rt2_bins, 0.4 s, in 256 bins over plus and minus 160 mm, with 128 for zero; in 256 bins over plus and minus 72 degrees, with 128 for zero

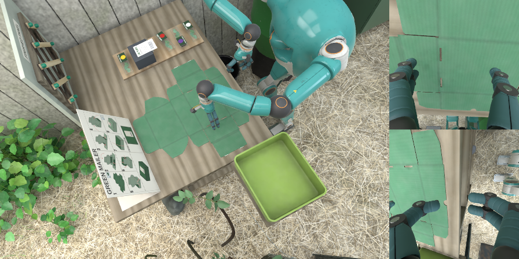R 373 -26 81, 28 -1 -96, -96 -2 -28, 45, tips 0 -32 130, 12 30 130, -12 30 130. L 608 109 55, 1 0 -100, 0 -100 0, 126, tips 0 75 145, 12 -74 147, -12 -74 147. Base. Camera 817 658 1254, -9 -39 -92, -89 45 -11

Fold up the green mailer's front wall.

0 128 128 128 128 128 128 163 128 128 128 128 128 128 128 128 128 129 127 107 128 128 128 0 128 128 128 128 128 128 128 128 128 128 128 128
